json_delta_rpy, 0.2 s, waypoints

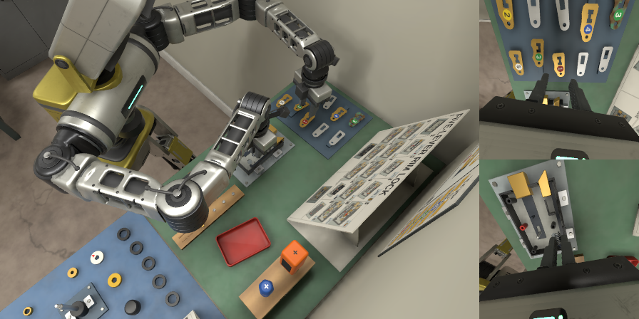R 404 47 72, 0 -1 -100, 87 -50 0, 10. L 511 231 86, -1 0 -100, 75 -67 0, 41. Base. Camera 551 -396 896, -20 43 -88, 95 31 -6

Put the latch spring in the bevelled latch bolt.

{"right": {"position": {"x": 21.0, "y": 42.7, "z": -8.0}, "rotation": {"roll": 0.3, "pitch": -0.4, "yaw": 0.2}, "grip": 0.07}, "left": {"position": {"x": 9.3, "y": 15.3, "z": -4.0}, "rotation": {"roll": 0.2, "pitch": -0.5, "yaw": 12.0}}}
